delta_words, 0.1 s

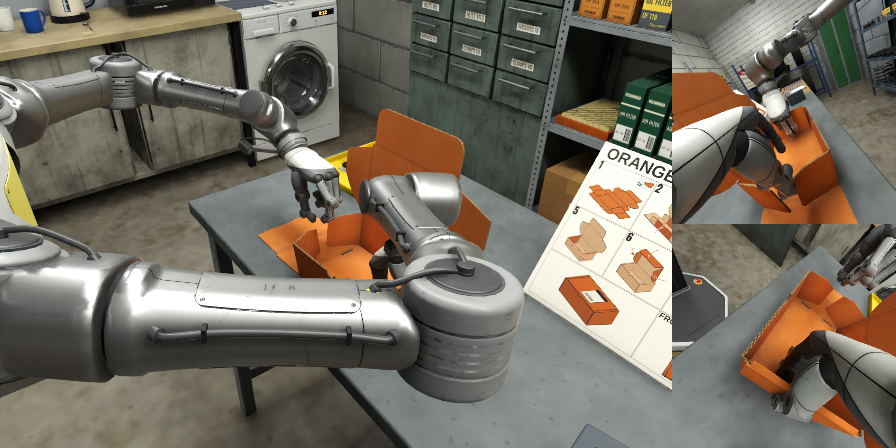R 94 635 698, 20 95 -26, -58 32 75, 22, tips 15 30 133, 25 66 134, 7 68 134, -11 47 60. L -48 568 876, 13 92 -38, -69 36 63, 9, tips 17 -33 122, 18 -70 124, 7 -47 77, -11 -45 68. Base. Camera 667, -1 55 84, 100 3 0

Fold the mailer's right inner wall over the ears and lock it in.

R right 1 down 2 near 2 tipnear 1 tipright 1 close 14t496521494i498487495m499484492r500500501 L right 15 up 6 near 12 tipaway 9 cw 3 tipleft 1 close 1t500499500i500500500m500500502r500501503 B500500500
